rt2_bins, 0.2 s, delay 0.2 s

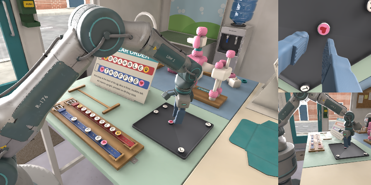R 677 -140 870, 14 11 -98, 76 63 17, 28. Base. Camera 44 -446 1370, 66 56 -50, 66 -75 4

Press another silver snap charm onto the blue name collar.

0 139 111 127 128 127 59 175 128 128 128
